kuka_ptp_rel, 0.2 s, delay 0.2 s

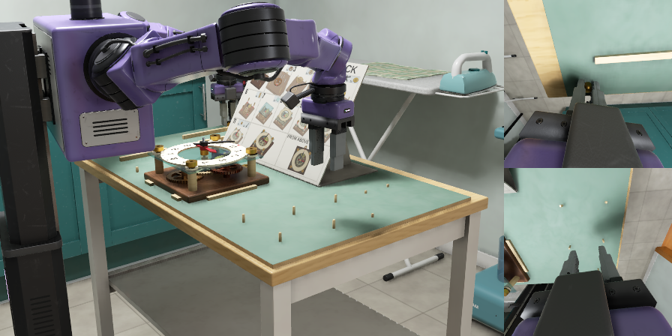R joints 128 65 49 119 -51 -94 57, 439 -280 131, 0 0 -100, 32 -95 0, 40. L joints 97 58 57 54 -46 -84 -78, 556 555 25, 0 0 -100, -100 6 0, 15. Torso joints 754. Base. Camera -174 -1340 501, 37 88 -30, 92 -40 -2

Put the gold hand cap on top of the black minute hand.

L: PTP_REL {A1 6.46, A2 3.37, A3 -1.38, A4 8.12, A5 -1.28, A6 -3.70, A7 6.27}
L: GRIP(0.0)
